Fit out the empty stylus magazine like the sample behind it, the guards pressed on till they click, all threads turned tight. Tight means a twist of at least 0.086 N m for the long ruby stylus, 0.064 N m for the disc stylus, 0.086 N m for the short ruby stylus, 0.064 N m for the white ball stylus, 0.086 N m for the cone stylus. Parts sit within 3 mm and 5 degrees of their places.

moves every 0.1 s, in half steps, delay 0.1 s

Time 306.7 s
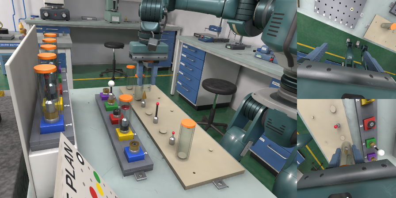C525 R503558409501600501405501469034e519495481 L585518314500600500449500586110e657453298

R493472501
R497490500
hold
hold
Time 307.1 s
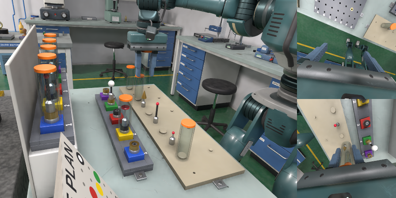C525 R502554409501600501405501469034e519494481 L585518314500600500449500586110e657453298

R483500500
R462498501
R439498503
R425498506
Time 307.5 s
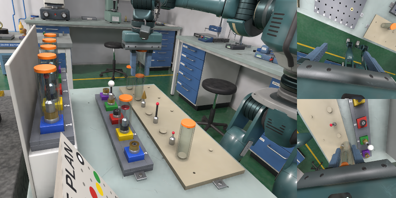C525 R495554409501600501405502469034e518494479 L585518314500600500449500586110e657453298

R418496507
R419496506
R432498505
R452498502
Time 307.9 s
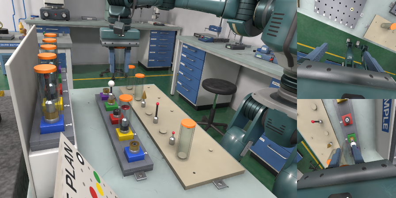C525 R478553411502600501405502469034e517495474 L585518314500600500449500586110e657453298

R475498502
hold
hold
R500500500
R500506500
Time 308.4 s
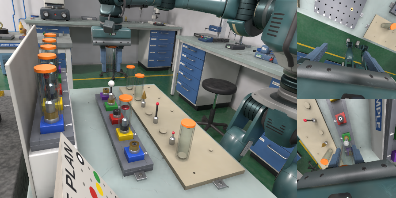C525 R475553411501600501405501469034e517495472 L585518314500600500449500586110e657453298

R500530500
R500560500e500520500
R500586500e497528494 Le500506497
R500598500
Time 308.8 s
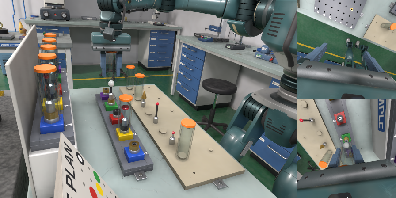C525 R475561411501600501405501469034e516499471 L585517314500600500449500586110e657454297

R500580500
R501550499
R500522500
hold
